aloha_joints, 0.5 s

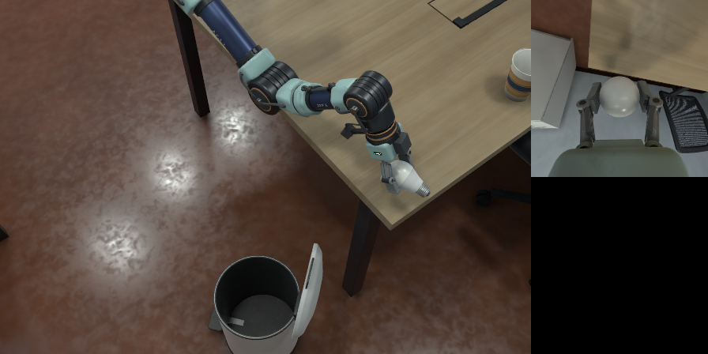R joints -11 49 83 5 -106 -8, 628 145 830, 41 17 -89, -37 93 1, 56. Torso joints 27. Base. Camera 1009 -423 1877, -45 27 -85, 57 82 -4
[-0.194, 0.854, 1.444, 0.092, -1.841, -0.141, 0.59, 0.027, 0.000, 0.000, 0.000]

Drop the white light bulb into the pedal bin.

[-0.016, 0.677, 1.678, 0.212, -1.862, -0.111, 0.56, 0.027, 0.000, 0.000, 0.000]
